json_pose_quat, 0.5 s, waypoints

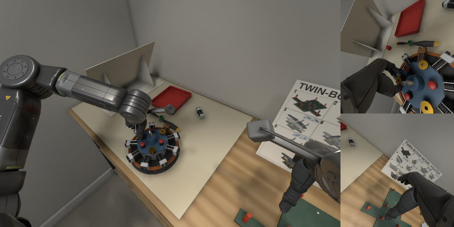R 528 -232 1075, 0 0 -100, 100 0 0, 96, tips 15 -12 123, 21 106 124, 4 106 125, -13 107 122, -28 104 102. L 464 218 938, -23 3 -97, -58 -81 11, 18, tips 14 -30 124, 24 -63 125, 7 -63 125, -10 -40 62, -21 -39 56. Base. Camera 282 -156 1398, 51 53 -68, 67 -74 -8
{"right": {"position": [0.528, -0.232, 1.075], "rotation": [0.001, -0.707, -0.707, 0.000], "gripper": 0.096, "thumb": [0.015, -0.012, 0.123], "index": [0.021, 0.106, 0.124], "middle": [0.004, 0.106, 0.125], "ring": [-0.013, 0.107, 0.122], "little": [-0.028, 0.104, 0.102]}, "left": {"position": [0.464, 0.218, 0.938], "rotation": [0.020, 0.944, -0.307, -0.115], "gripper": 0.018, "thumb": [0.014, -0.030, 0.124], "index": [0.024, -0.063, 0.125], "middle": [0.007, -0.063, 0.125], "ring": [-0.010, -0.040, 0.062], "little": [-0.021, -0.039, 0.056]}, "base": [0.000, 0.000, 0.000]}

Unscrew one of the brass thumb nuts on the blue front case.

{"right": {"position": [0.527, -0.232, 1.074]}, "left": {"position": [0.464, 0.220, 0.938], "rotation": [0.076, 0.960, 0.254, -0.090], "gripper": 0.002, "thumb": [0.015, -0.038, 0.123], "index": [0.023, -0.060, 0.125], "middle": [0.006, -0.058, 0.124], "ring": [-0.010, -0.040, 0.058], "little": [-0.021, -0.040, 0.053]}}
